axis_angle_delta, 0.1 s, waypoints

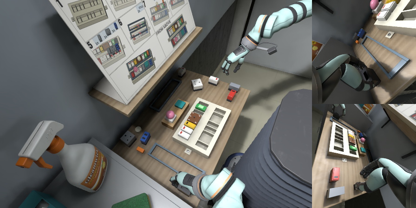R 373 -208 123, 0 0 -100, 71 71 0, 22, tips 13 22 104, 18 57 106, 3 57 106. L 328 303 37, -1 17 -98, -100 -2 0, 40, tips 13 -13 105, 18 -65 105, 3 -65 105. Base. Camera 269 408 671, 43 -44 -79, -82 -56 -14

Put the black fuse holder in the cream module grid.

right position: 0.1 0.0 0.0; rotation: 0.50 0.79 0.35 0.2; gripper: 2.2; thumb: -0.1 0.0 0.1; index: 0.0 0.2 -0.1; middle: 0.0 0.0 -0.1
left position: 0.1 0.0 0.8; gripper: 2.5; thumb: 0.2 -2.1 -0.4; index: 0.0 1.4 -0.3; middle: 0.0 0.8 -0.2
base: 0.0 -0.1 0.0
